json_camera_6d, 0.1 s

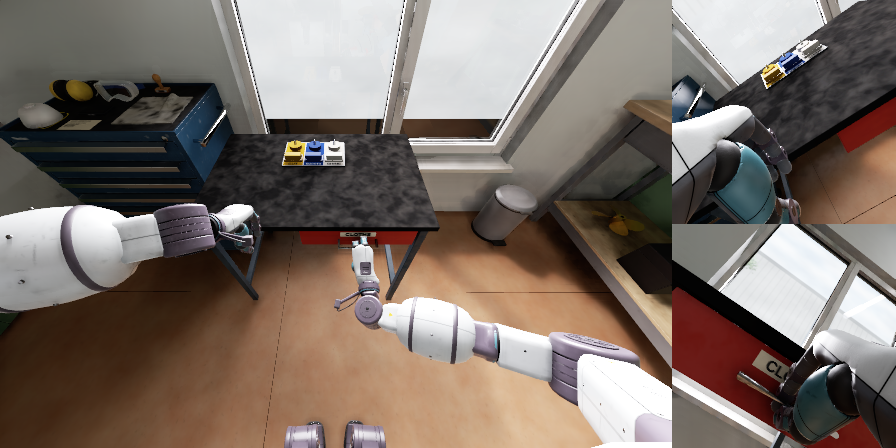R 82 83 831, 1 -29 96, -1 -96 -29, 0, tips 21 50 152, 30 62 154, 6 60 152. L -244 46 647, 0 58 81, -1 81 -58, 33, tips 21 -31 153, 30 -85 154, 6 -85 154. Base. Head 0 52. Camera 1418, 0 -62 -79
{"right": {"position": [0.082, 0.083, 0.831], "rotation": [-1.000, 0.003, 0.010, -0.006, -0.957, -0.291], "gripper": 0.000, "thumb": [0.021, 0.050, 0.152], "index": [0.030, 0.062, 0.154], "middle": [0.006, 0.060, 0.152]}, "left": {"position": [-0.244, 0.046, 0.647], "rotation": [1.000, 0.004, -0.009, -0.008, 0.814, -0.581], "gripper": 0.033, "thumb": [0.021, -0.031, 0.153], "index": [0.030, -0.085, 0.154], "middle": [0.006, -0.085, 0.154]}, "base": [0.000, 0.000, 0.000], "head": [0.000, 0.907]}

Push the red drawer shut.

{"right": {"position": [0.083, 0.080, 0.831], "rotation": [-1.000, 0.004, 0.010, -0.006, -0.957, -0.290], "gripper": 0.000, "thumb": [0.023, 0.070, 0.144], "index": [0.029, 0.049, 0.148], "middle": [0.007, 0.057, 0.150]}, "left": {"position": [-0.244, 0.046, 0.647], "rotation": [1.000, 0.004, -0.009, -0.008, 0.814, -0.581], "gripper": 0.034, "thumb": [0.021, -0.031, 0.153], "index": [0.030, -0.085, 0.155], "middle": [0.006, -0.085, 0.154]}, "base": [0.000, 0.000, 0.000], "head": [-0.001, 0.907]}
